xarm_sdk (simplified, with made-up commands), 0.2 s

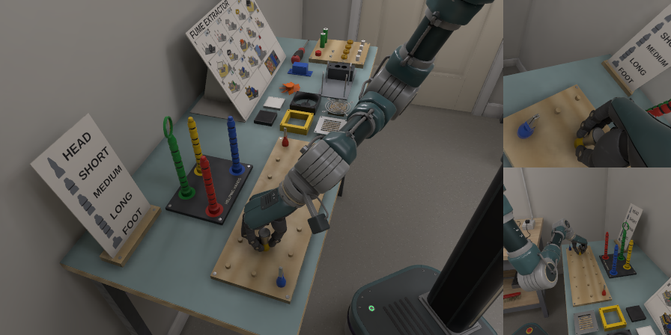R 494 -115 852, 0 -1 -100, 94 -34 0, 8, tips 15 34 124, 24 57 125, 6 58 125, -10 40 63, -21 39 57. Base. Camera 639 293 1487, -22 -69 -69, -93 36 -7
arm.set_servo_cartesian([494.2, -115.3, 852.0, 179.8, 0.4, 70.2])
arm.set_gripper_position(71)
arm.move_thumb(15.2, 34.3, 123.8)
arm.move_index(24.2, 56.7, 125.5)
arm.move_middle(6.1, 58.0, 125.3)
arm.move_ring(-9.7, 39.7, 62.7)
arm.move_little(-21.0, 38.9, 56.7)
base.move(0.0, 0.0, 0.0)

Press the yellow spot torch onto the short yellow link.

arm.set_servo_cartesian([493.4, -115.2, 851.5, 179.8, 0.4, 70.2])
arm.set_gripper_position(0)
arm.move_thumb(17.2, 50.7, 118.2)
arm.move_index(21.8, 46.0, 121.8)
arm.move_middle(6.1, 48.0, 121.3)
arm.move_ring(-9.7, 39.7, 60.4)
arm.move_little(-20.2, 39.9, 54.4)
base.move(0.1, 0.0, 0.0)
